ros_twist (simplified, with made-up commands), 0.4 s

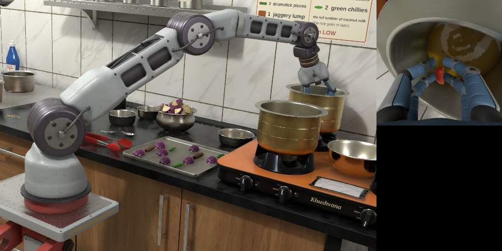R 1030 -449 199, 40 -25 -88, -40 82 -41, 11, tips 18 -14 146, 18 14 147, -18 14 147, -18 -14 147. Camera -476 -845 509, 83 49 -27, 53 -85 6

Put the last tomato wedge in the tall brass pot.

twist: {linear: {x: 0.000, y: 0.000, z: 0.008}, angular: {x: 0.00, y: 0.00, z: 0.00}}
gripper: {position: 0.034}
thumb: {thumb_x: 0.000, thumb_y: -0.031, thumb_z: 0.000}
index: {index_x: 0.000, index_y: 0.032, index_z: 0.000}
middle: {middle_x: 0.000, middle_y: 0.043, middle_z: 0.005}
ring: {ring_x: 0.000, ring_y: -0.043, ring_z: 0.003}
